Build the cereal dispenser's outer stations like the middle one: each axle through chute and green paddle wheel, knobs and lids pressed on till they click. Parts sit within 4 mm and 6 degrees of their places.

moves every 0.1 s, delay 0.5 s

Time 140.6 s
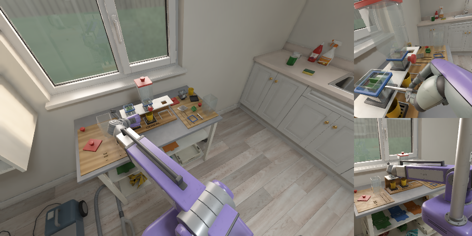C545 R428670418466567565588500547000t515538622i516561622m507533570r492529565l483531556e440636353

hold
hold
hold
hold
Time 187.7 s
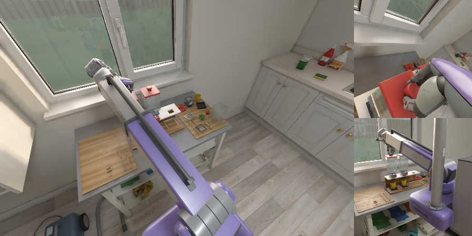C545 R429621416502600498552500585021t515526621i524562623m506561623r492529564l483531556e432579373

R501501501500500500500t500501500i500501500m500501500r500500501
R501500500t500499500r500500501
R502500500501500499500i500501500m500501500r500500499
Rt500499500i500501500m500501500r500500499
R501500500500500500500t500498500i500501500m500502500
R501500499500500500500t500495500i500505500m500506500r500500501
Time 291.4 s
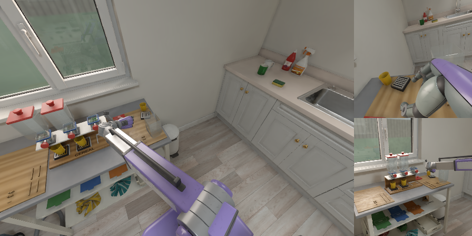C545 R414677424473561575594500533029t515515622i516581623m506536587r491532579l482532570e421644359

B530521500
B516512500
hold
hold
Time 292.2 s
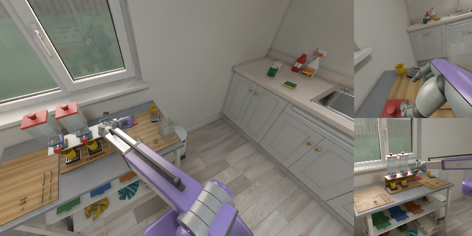C545 R415677423474561575594500533029t515515622i516581623m506536587r491532579l482532570e422644358

R503500501t500498500i499501500
R511506510500500501500t500495500i499504500
R521512520500499502500t500492500i500508499
R530517529t500490500i500510499
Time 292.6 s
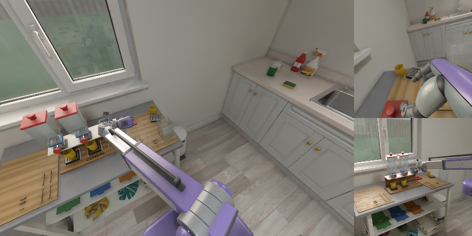C545 R413678426474561575595501532029t515515622i516581623m506536587r491532579l482532570e419645361

R535520533500500502500t500489500i500510498
R537520534500502501500t500488500i500510498
R538520534499503501500t500489500i500510498
R539519533499503501500
R539519533499504501500
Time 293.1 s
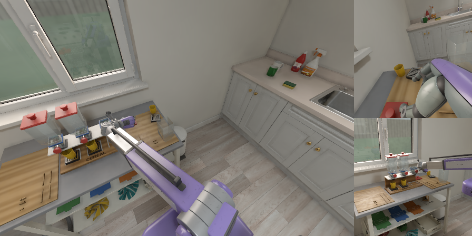C545 R416680429473560575595501532035t515511622i515585623m506536587r491532579l482532570e422647364

R539520532499505500500
R538521532499506499500
R536524529498507497500
R532527525497508496500
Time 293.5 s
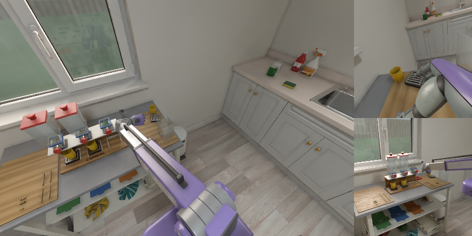C545 R429688442473560575595503531055t515497622i515597620m506536587r491532579l482532570e433654375

R521527515498506497500
R511523506499504498500
R502513500
R500505499
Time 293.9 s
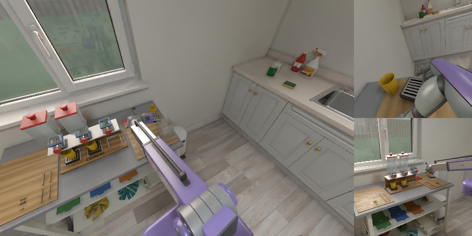C545 R444697455478561576597504525061t515493622i515601619m506536587r491532579l482532570e443661388

hold
hold
hold
hold
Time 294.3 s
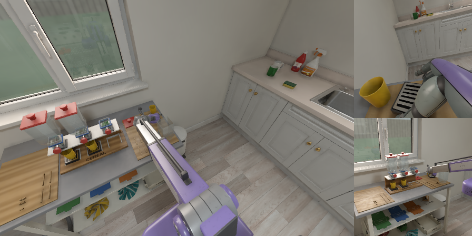C545 R453707462486564575598501518061t515493622i515601619m506536587r491532579l482532570e446669397

hold
hold
R500498499
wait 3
R502505500
R502511500
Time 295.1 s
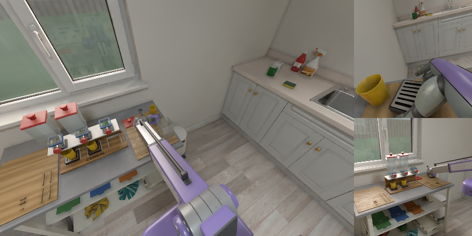C545 R453709462487564575599500517061t515493622i515601619m506536587r491532579l482532570e445671397

R502512500
R501509500
R501505500
hold
hold
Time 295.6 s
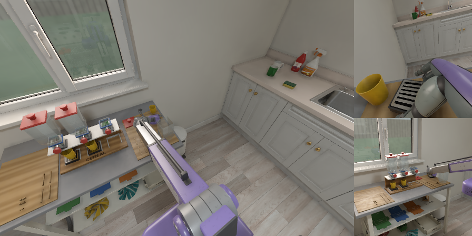C545 R453710462487564575599500517061t515493622i515601619m506536587r491532579l482532570e445671397

hold
Rt500502500i500497501
Rt500504500i500496502
hold
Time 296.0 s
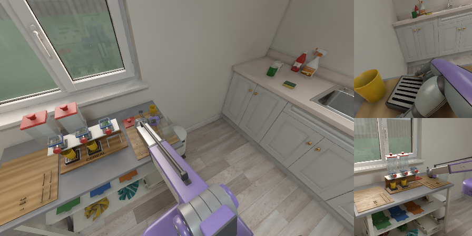C545 R453713462487564575599500517061t515493622i515601619m506536587r491532579l482532570e445675397

Rt500504500i500495501
Rt500504500i500495501
hold
Rt500504500i500504499
Rt500504500
Rt500501500i500503500
Rt500508501i500492502m500499498r500499497l501500499
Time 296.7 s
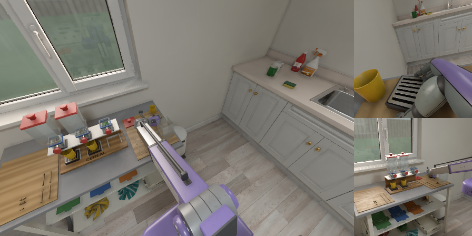C545 R453713462487564575599500517053t515498622i515595621m506536587r491532579l482532570e445675397

Rt501517500i501482503m500498496r500499496l501499496
Rt501523499i501478502m500498496r500499496l502499496
Rm500498496r500499496l502499496
Rt501525498i501478502m500498496r500499496l502500496
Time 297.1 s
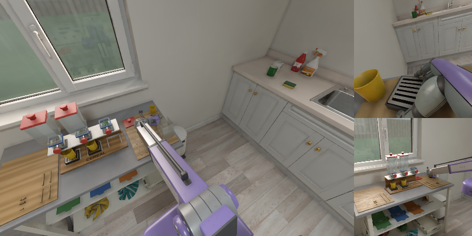C545 R453713462487564575599500517051t515501622i515597620m506536587r491532579l482532570e445675397

Rm500498496r500499496l501499496
Rm501499496r500499496l501499496
Rm501499496r500499496l500499496
Rm500499496r500499496
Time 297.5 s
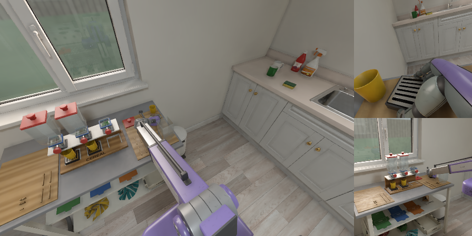C545 R453713462487564575599500517046t515503623i516593621m506534583r492531575l483531566e445675397

Rm500499496r500499496l500500498
R501497500500500500500i500480501m500499496r500499496l500501498
R501487500
R500475497t502525498m500500497r500500496l500501499
R493469486501498502500
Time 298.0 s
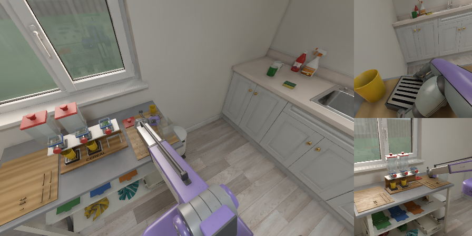C545 R453713462487564575599500517045t515502623i516592622m507532576r492529569l483530559e445675397

R484471472502495504500
R477480459502493504500m500501498r500501498
R474489452501492502500
R471496448500492501500
R470499448500492501500
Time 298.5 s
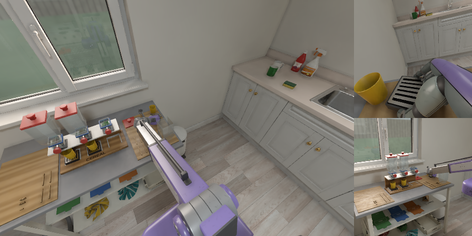C545 R453708462487564575599500517044t515503623i515593621m507531572r492528566l483531557e445668395

R470501449499492501500
R470502449499492500500
R470503449499492499500
R468503449499492499500
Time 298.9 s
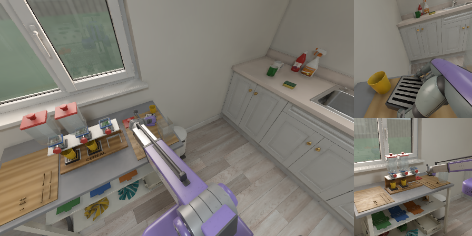C545 R445701449478562575597504525045t515503623i515593621m507532570r492529564l483531557e444664382

R468503451498492500500
R467504450498492500500
R468504451499493499500
R466504451499493499500
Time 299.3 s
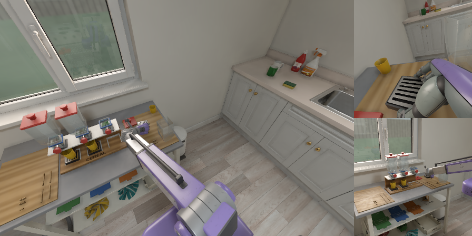C545 R433701429470563572594504535045t515503623i515593621m507532570r492529564l483531557e439663363

R466503452499493499500
R464503453499494499500
R463501461501498499500
R463501474501503499500
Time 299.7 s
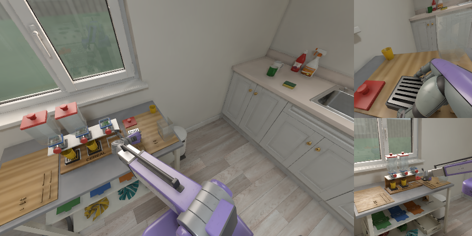C545 R420703409464564568590504544045t515503623i515593621m507532570r492529564l483531557e433663346

R467504500501504499500
R473508524
R480508535
R483505532
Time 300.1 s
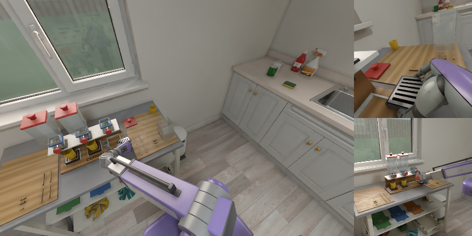C545 R407704390459565564586503552045t515503623i515593621m507532570r492529564l483531557e425664330

R487502526
R489500521
R494499513t501525498
R498499506
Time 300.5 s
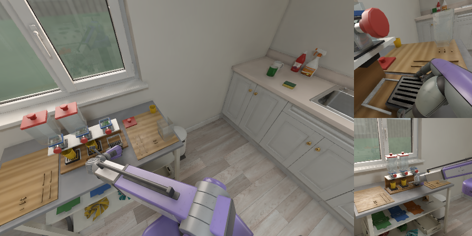C545 R393707390462565566587501549045t515503623i515593621m507532570r492529564l483531557e409668332

hold
hold
hold
hold
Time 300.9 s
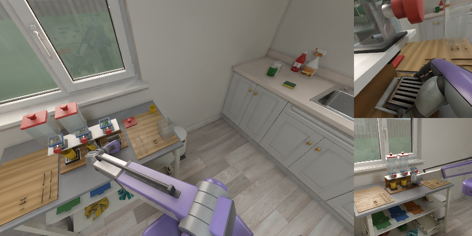C545 R388708398462565566587501549045t515503623i515593621m507532570r492529564l483531557e404669338

R501499501
R501500502501500500500
R500500504
R500501504
R500501504
R500502502
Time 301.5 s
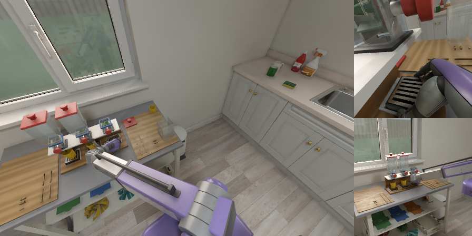C545 R387708400462565566587501549045t515503623i515593621m507532570r492529564l483531557e404669340

R500503502
R500503502
R500503502
R501503501
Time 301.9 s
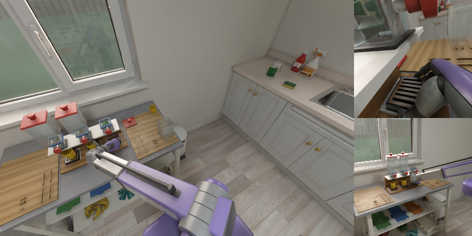C545 R386709401462564567587500549045t515503623i515593621m507532570r492529564l483531557e403670341

R501503500
hold
R501499500
Rt499525498
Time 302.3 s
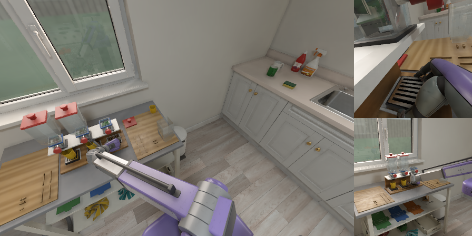C545 R386710402462564567587500549045t515503623i515593621m507532570r492529564l483531557e403672342

hold
hold
hold
hold
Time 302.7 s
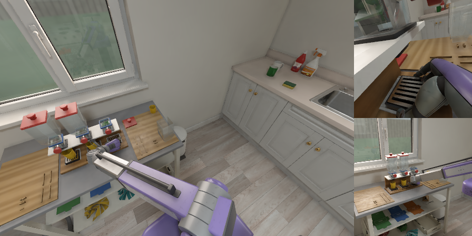C545 R386711403462564567587500549045t516503623i516593621m507532570r492529564l483531557e402673342

R501499500501500500500t499522498i501481502
R501500500t499510500i500492501
Rt500499500i500499500r500499500
Ri500501500r500500499
Rt500499500r500500499
Rr500501500
Rt499498500i500501500
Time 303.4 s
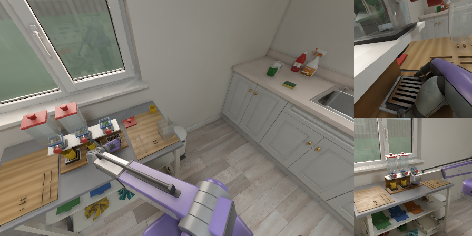C545 R386711402462564567587500549045t516503622i515593621m507532570r492529564l483531557e403672342

R501498500t499494500i500504499m500500503r500500502l500500502
R504492494t498492499i500506498m500501504r499501507
R508485487t498492499m500502513l499500506
R514484479t499497500i500501500r499502509l500501510
R517487475m499503511r500501507
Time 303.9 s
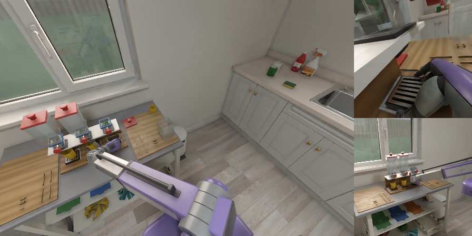C545 R386711402462564567587500549048t517501622i515595621m507532570r492529565l483531557e403673341

R516491475t500502500r500501503l500500506
R513493478r500501502l500500504
R508496486t500501500m500501502l500501502
Rr500500501l500501502
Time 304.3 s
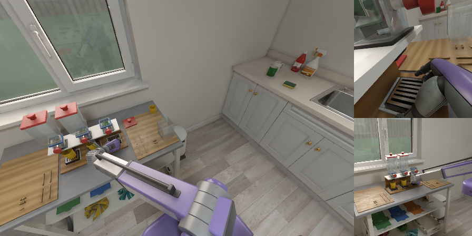C545 R388707399462564567587500549060t515493622i515601619m507533578r492530571l482531561e405669337

Rl500501502
hold
hold
hold
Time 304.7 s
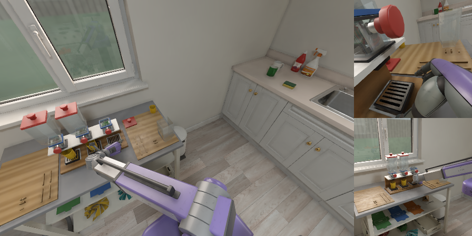C545 R392704391462563567587500549059t515494622i515600620m506536586r492531577l482531568e410667331

R512496512499499501500t500501500i500498501
R524492524499498502500t500504500i500496501
R535489536500498504500i500495501
R537488541501499504500t500504500
R537487544501500504500t500504500i500499500
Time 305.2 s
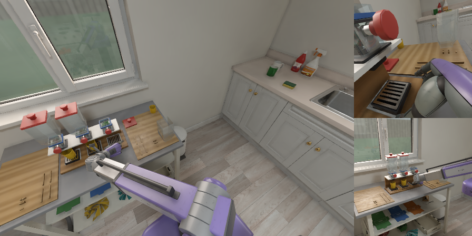C545 R393704389462564567587500549059t515494622i515600620m506536587r492531579l482532570e411666330

R535487546502500504500t500504500i500502500
R534487547502501504500t500504500i500499501
R533487549503501504500t500506500i500499500
R531487550503501503500t501529497i501475502m500499497r500499496l501500498
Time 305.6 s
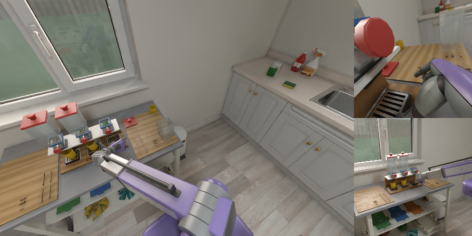C545 R400702397459563566586502551054t515497622i516596621m506536587r492531579l482532570e418664336

R529488550503501503500t500501500i500499500m500501500r500500499l500500501
R527488551503502502500t500499500i500497500m500500501l500500501
R525488552503502502500t499487500i499508499
R523489553503502502500t500492500i500504500
